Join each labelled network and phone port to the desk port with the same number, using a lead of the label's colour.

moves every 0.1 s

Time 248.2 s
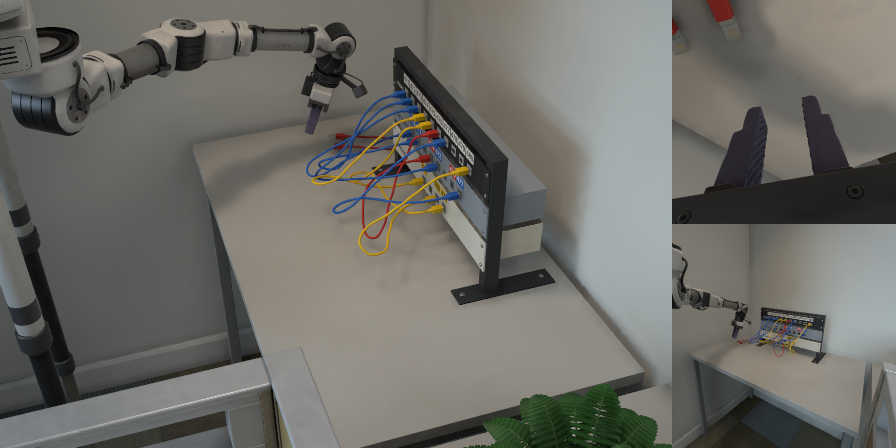C536 R476753711468595503490500400028e416679668

hold
hold
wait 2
R501500500
hold
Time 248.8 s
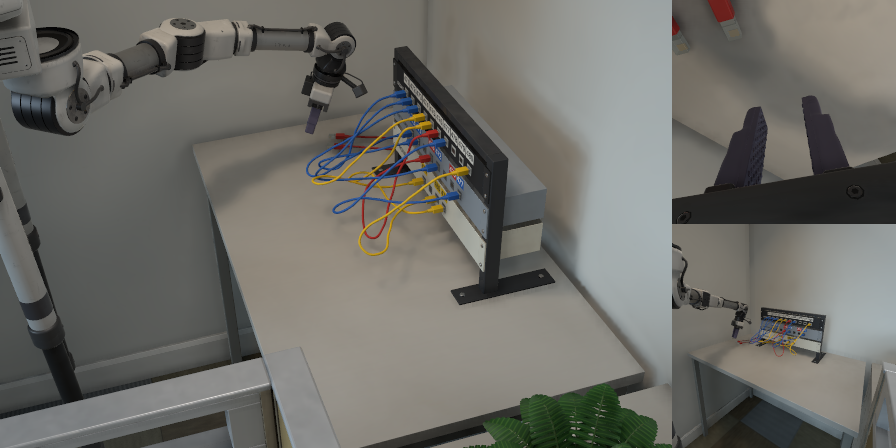C536 R476752711468595504490500401028e416679668

hold
hold
B504501500
B515505500
B531511500
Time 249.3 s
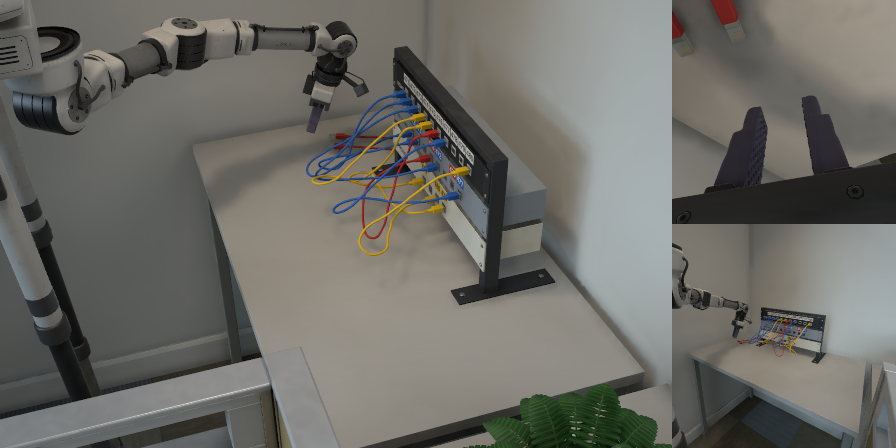C536 R478752712468595504490501401028e418679669

B544515500
B549517500
B546516501
B536513501
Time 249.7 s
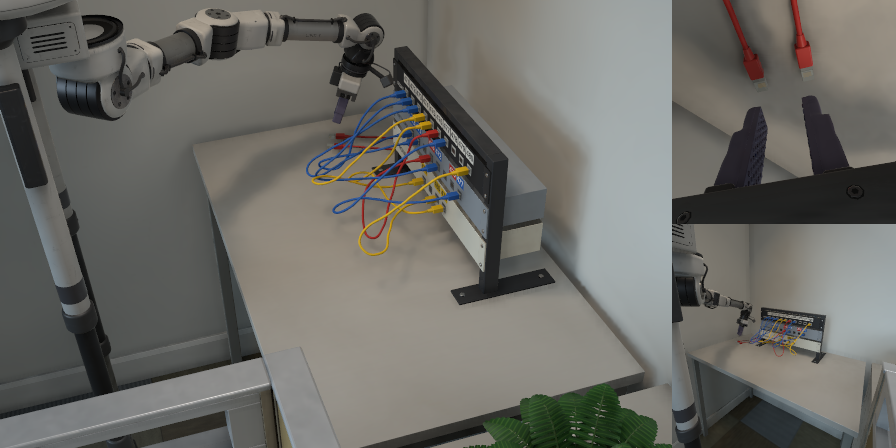C536 R494753724468595504490500401028e434679681

B521507500
hold
hold
hold
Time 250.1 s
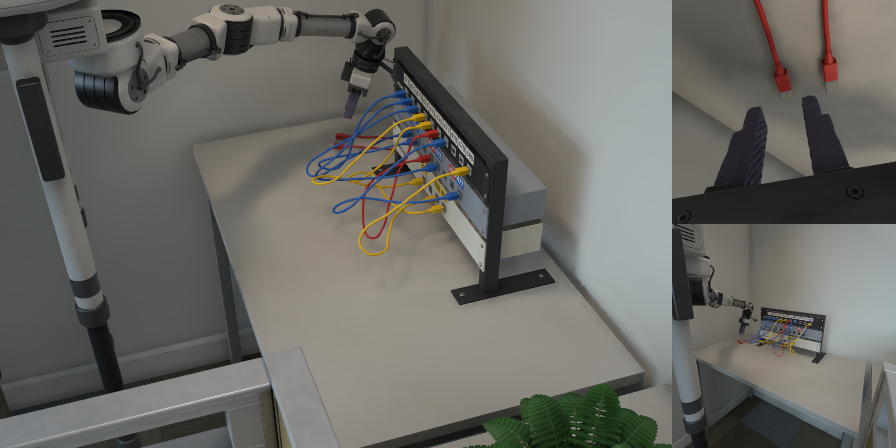C536 R498752727468595504490500401028e439679685

hold
hold
hold
hold
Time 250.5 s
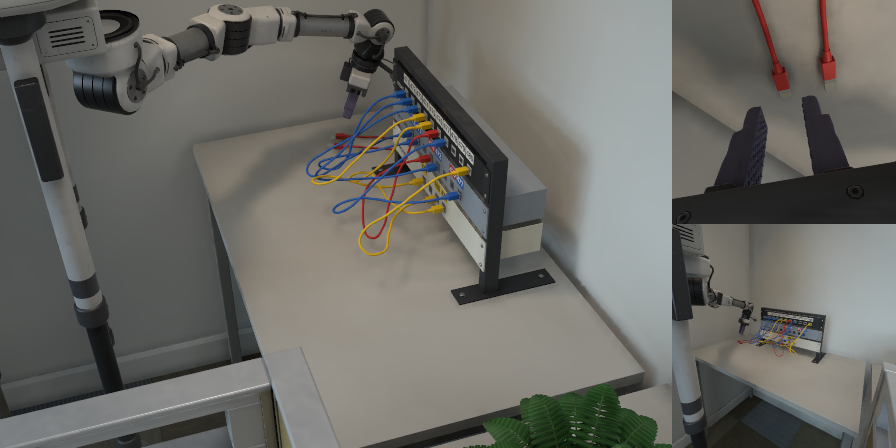C536 R498752727468595504490500401028e438679685

R496514501500500502500
R492529502500499504500
R491536502500499505500
R492531502501500504500
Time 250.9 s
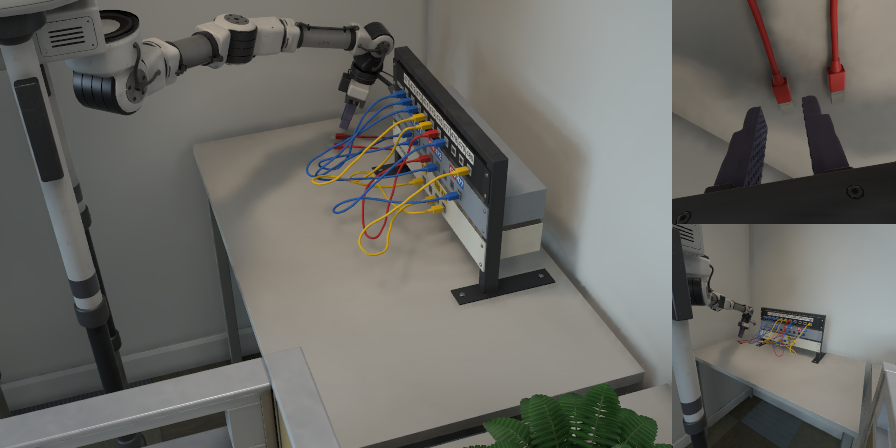C536 R496762728464593503491500400028e442685682

R494526501501500503500
R496521501
R499513500
hold
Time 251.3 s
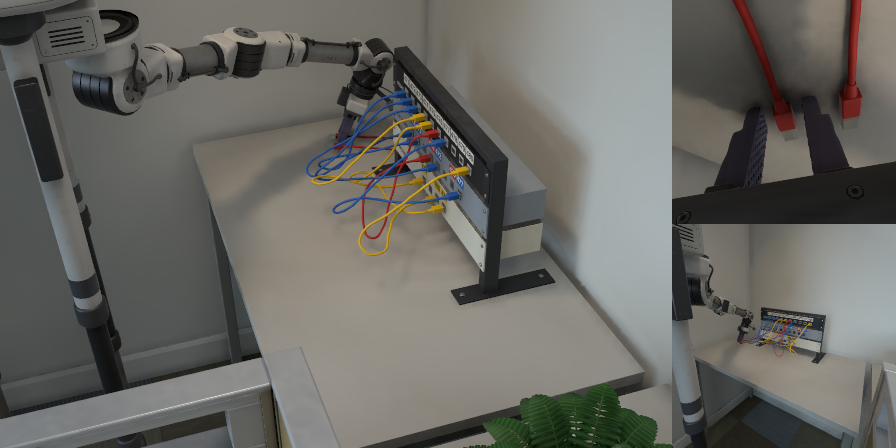C536 R494769728461592504491500400028e445690678

hold
R500503500
R500500500500500500472
hold
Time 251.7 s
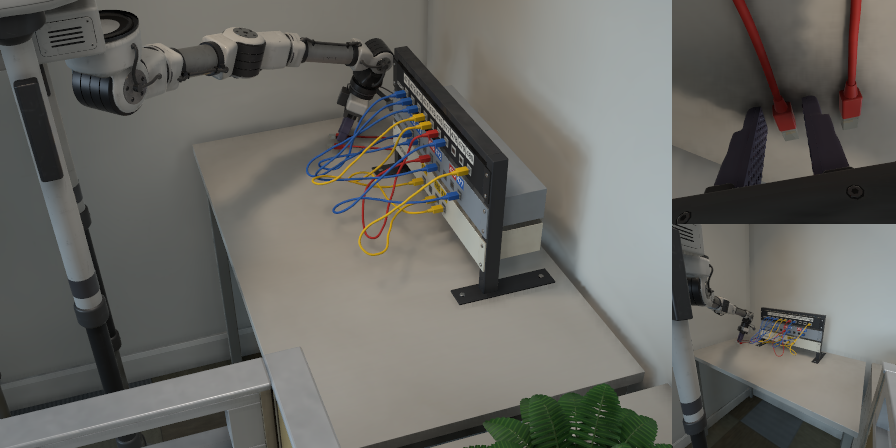C536 R494769728461592504491500400028e444690679

hold
hold
hold
hold
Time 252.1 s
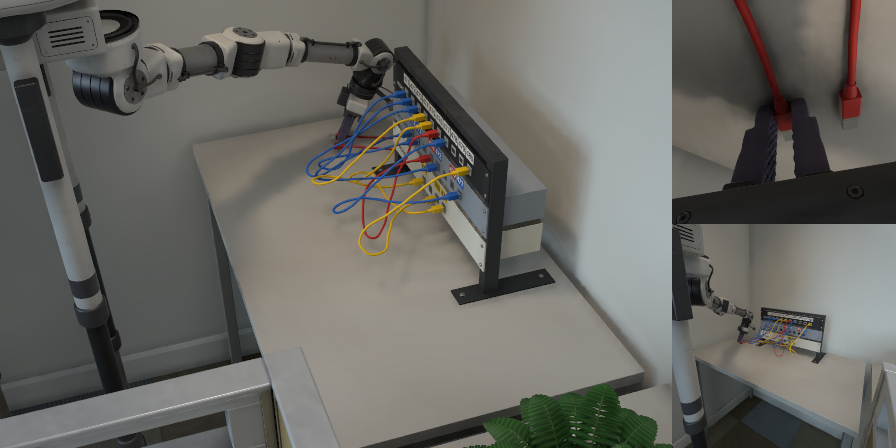C536 R494769728461592504491500400013e444689679

hold
hold
R490490497500501500500
R479481493500502500500e458481529
R462483488499503500500e439479533
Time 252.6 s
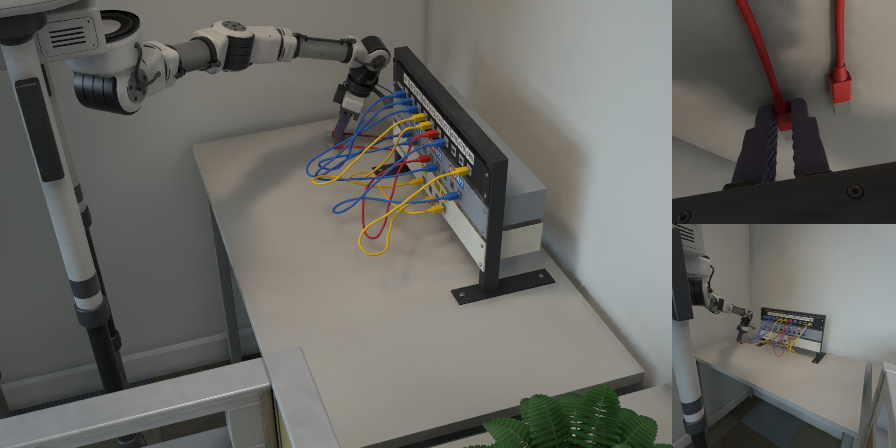C536 R490765727461592505489501401012e436686685

R452492483499504500500e434485528
R444497480499505500500e428490522
R440497478499506500500e429490516
R439497472499509500500e431489510
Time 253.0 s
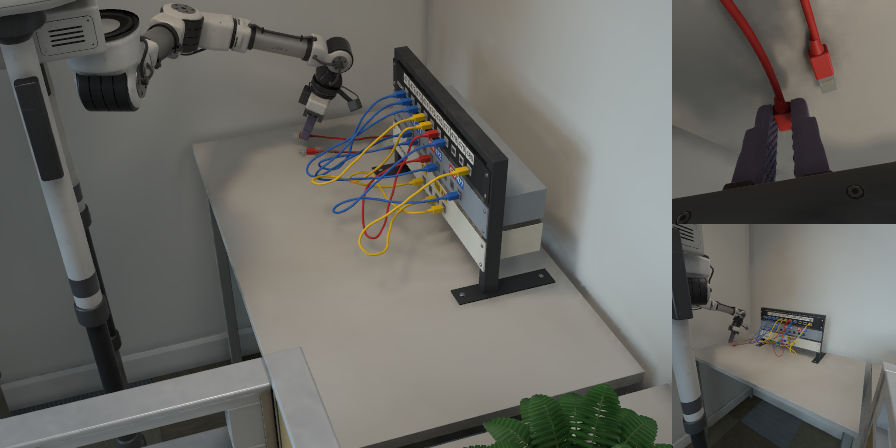C536 R469763720462592508482501402012e408681694

R443498465499512501500e439487505
R455498455499516501500
R467499446499521501500
R482498439499524500500e482491499
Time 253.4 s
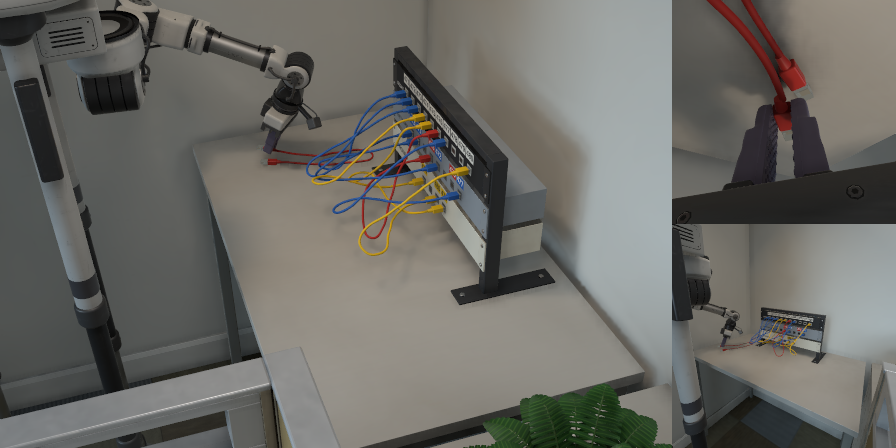C536 R450763702465592516460501408012e387676695

R495499436499526500500e501495500
R505499435500527500500e515497502
R509500434500528500500e525502502
R510499435500528500500e534503501
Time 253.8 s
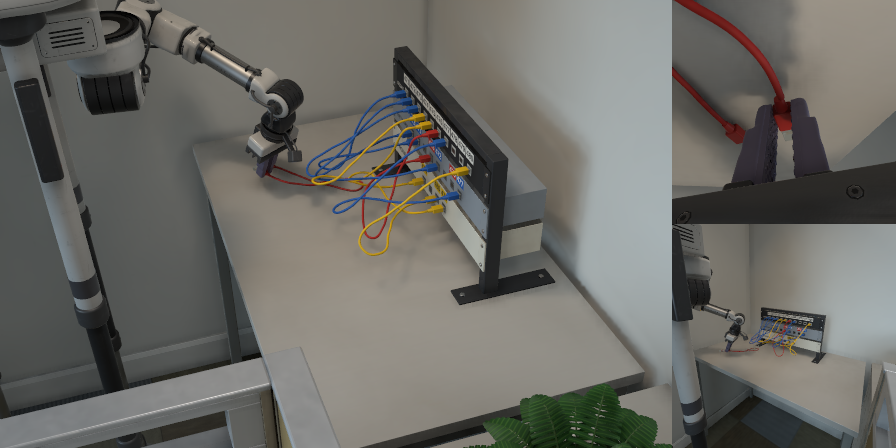C536 R450763676473592529428501430012e391675696

R512497436499528501500e542507499
R514495436499528501500e551507496
R516493436500528500500e557509492
R518490437500528500500e560508489
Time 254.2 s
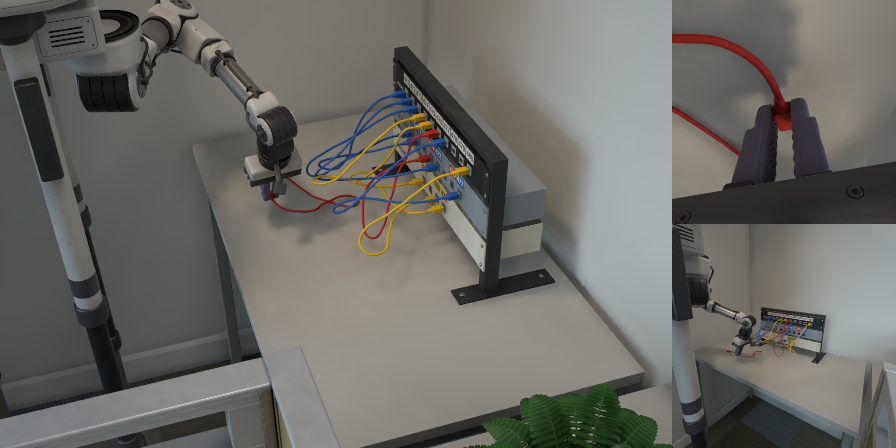C536 R456761649486592537407500464012e411678694

R519487438499528500500e563507482
R521483440499529500500e564504476
R523481441500529500500e564502471
R524480441500528500500e563499465
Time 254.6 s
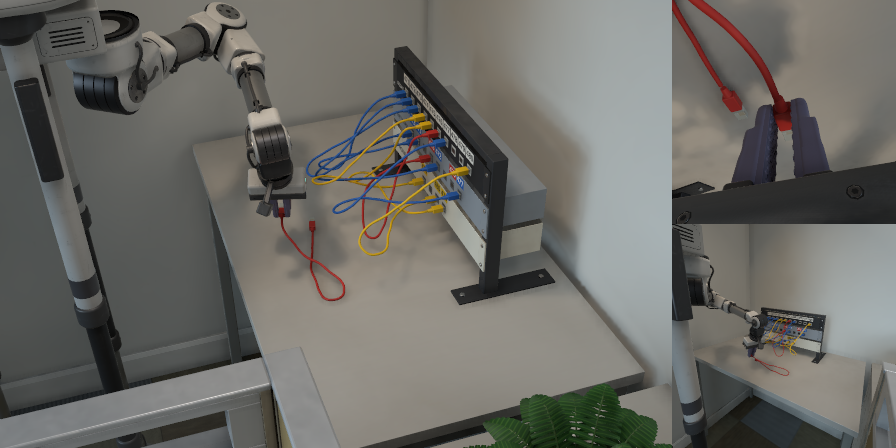C536 R465754624502592539400500505012e438680685

R525480441500528500500e559497462
R526479443500529500500e553494459
R528477445500529500500e546489460
R533474453499529500500e534481466
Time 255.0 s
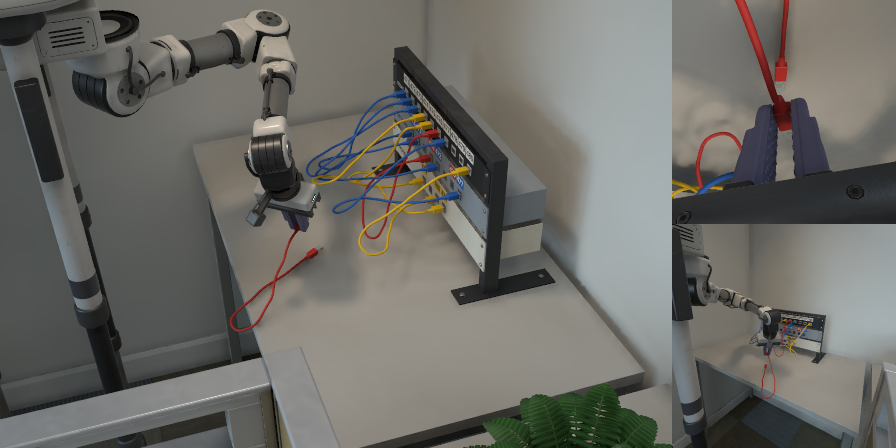C536 R476745600517592536411499545012e461677668

R539471464499529499500
R546467481499529499500
R551464496499528499500
R554463509500526499500e484470518
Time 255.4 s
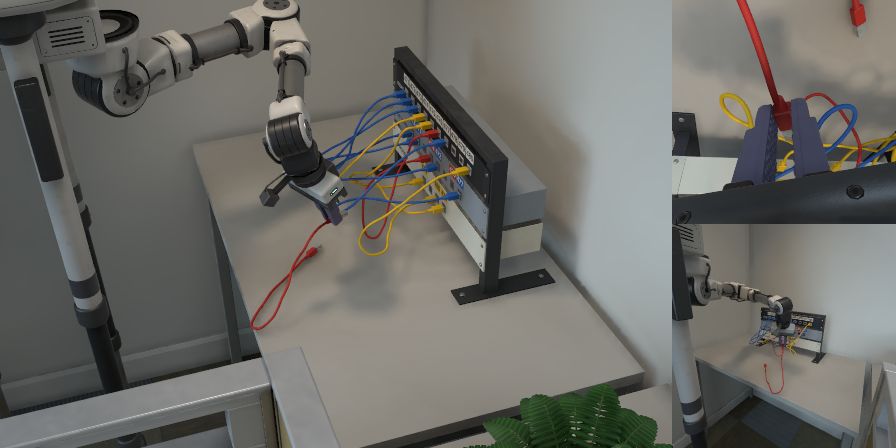C536 R494732590530592525436500577012e464667664

R554464517500524499500e481474518
R554473524500518499500e482483516
R554485529500512500500e486494513
R549500530500506500500e491502509
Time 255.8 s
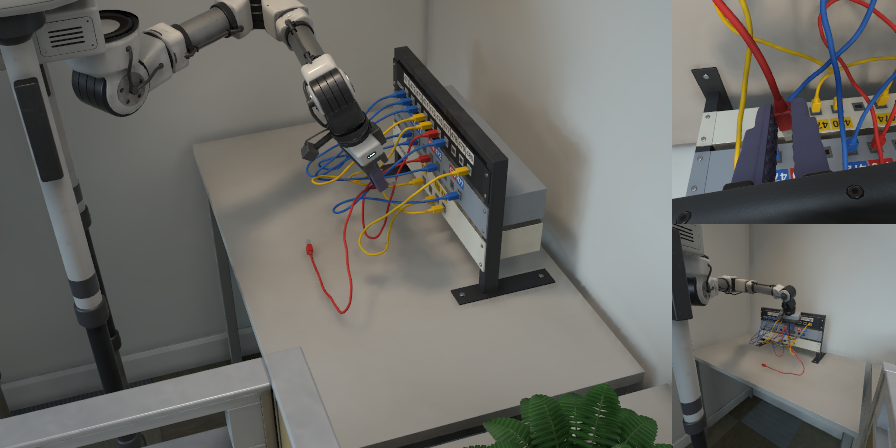C536 R516720599535592516458500591012e458659671

R541511526500503500500e496509505
R533518520500503499500e499511502
R529519514500505499500e502512499
R526519510501507500500e504511497
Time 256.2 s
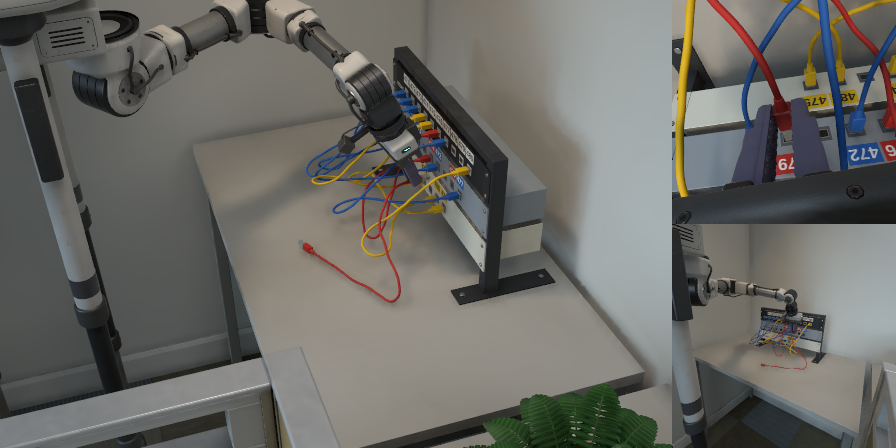C536 R532726608536592514464500593012e457663672

R524518508500507500500e503510498
R517513506500505499500
hold
R501502500500501500500
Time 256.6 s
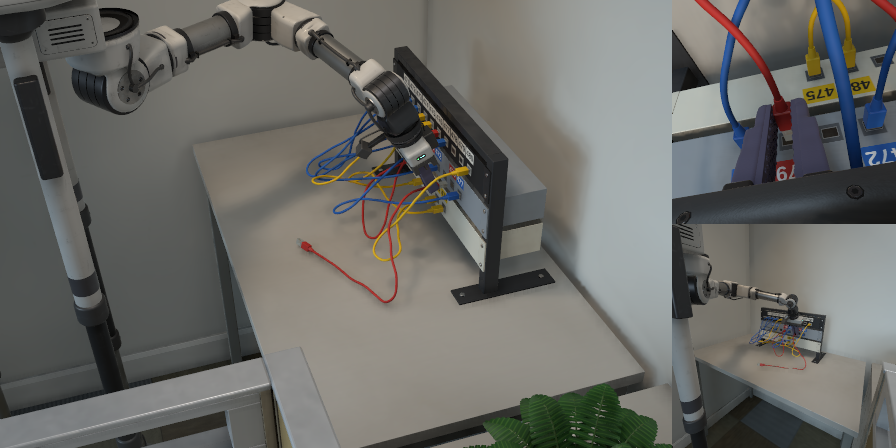C536 R539731610537592512470500596012e458666671

hold
hold
hold
hold
R499499499
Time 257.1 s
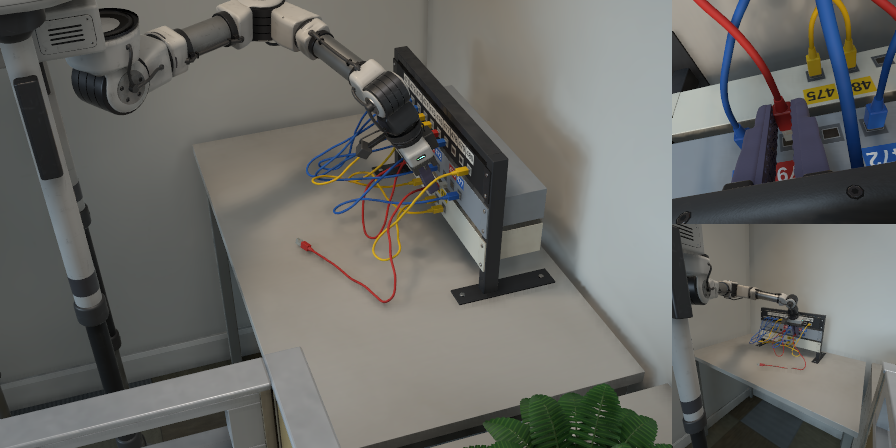C536 R539731610537592511471500596012e458666671

hold
R499500499
hold
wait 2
R504500500501500500500
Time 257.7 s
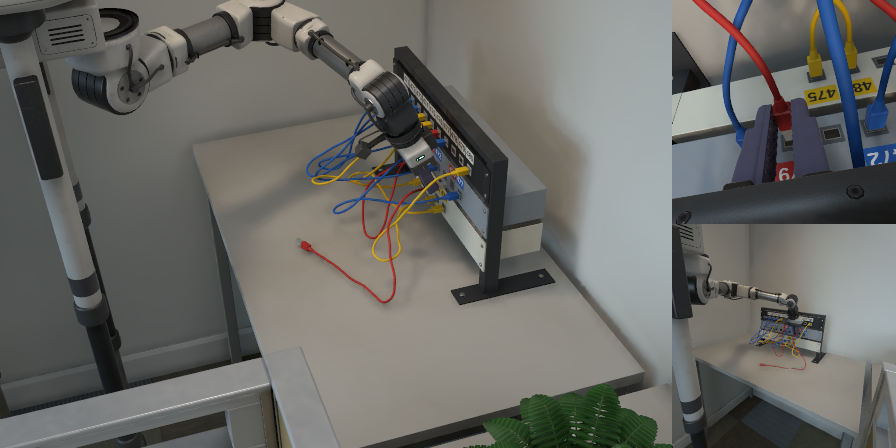C536 R538731610537592511471500596012e458666671

R507500500
R509501501501500500500
R508503501
R507502502
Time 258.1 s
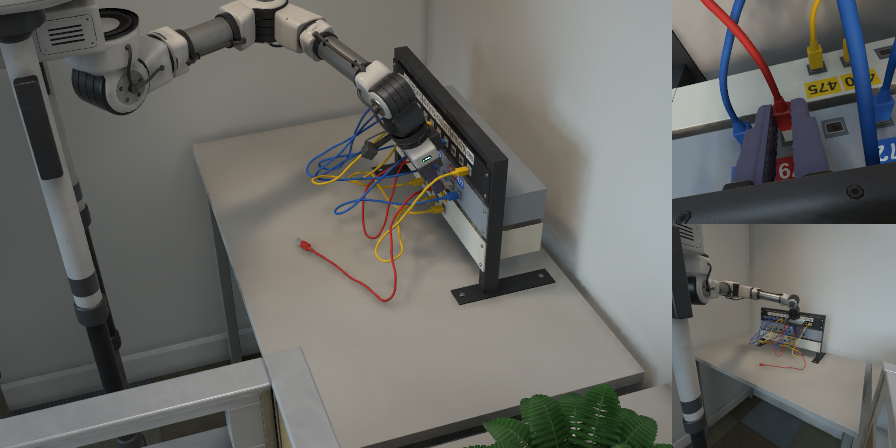C536 R541732610537592513471499596012e460666669

R507500502
R507500502
hold
hold
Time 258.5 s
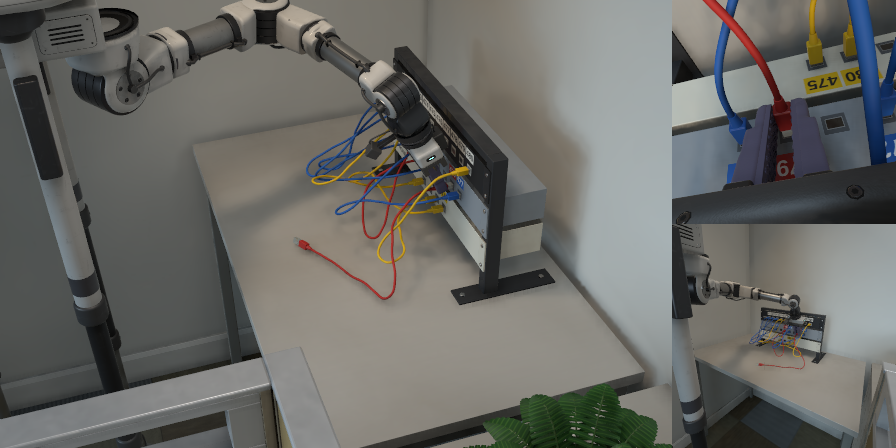C536 R543732611537592513471499596012e460667669

hold
R505500502501500499500
R508500503501500498500
R510500503
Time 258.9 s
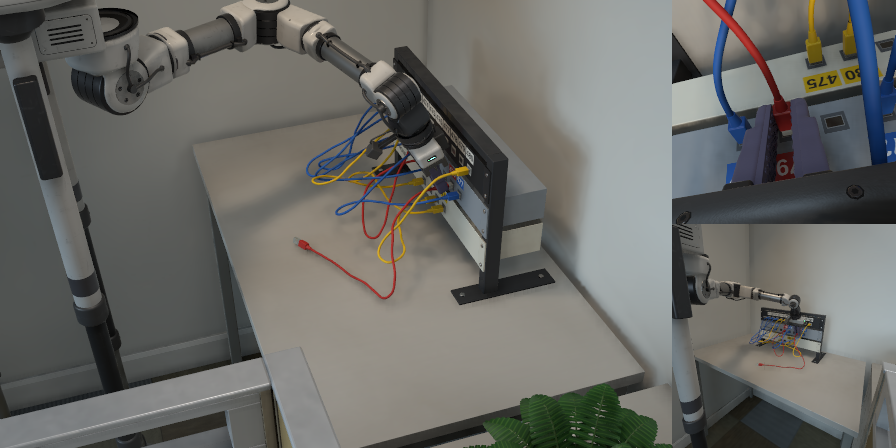C536 R543732611537592513471498596012e461667668

R511500503
R510500503
hold
R509500503500500497500
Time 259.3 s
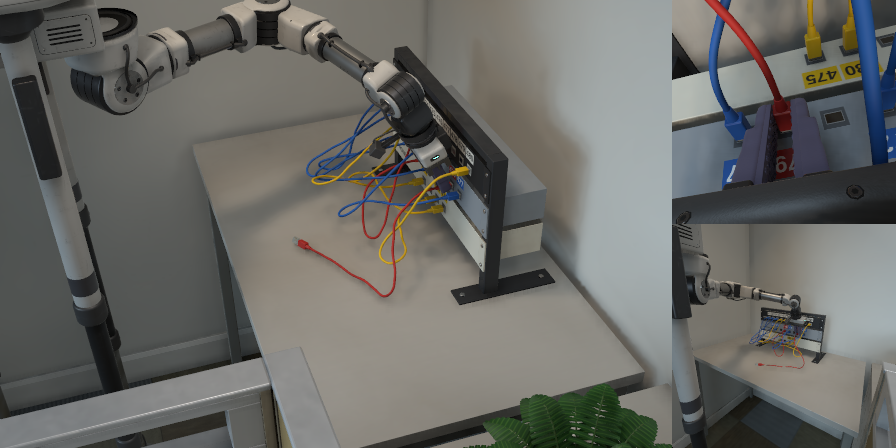C536 R545732611536592513471498596012e461667668

hold
hold
hold
R508500502
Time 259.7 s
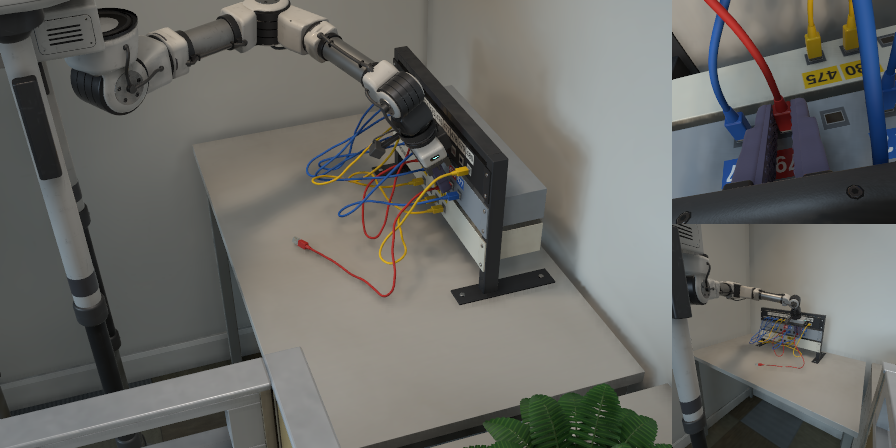C536 R545732611537592513471498596012e461667668

R504500501500500498500
R501500500500500499500
R500500500500500500500e498497501
Re500496500
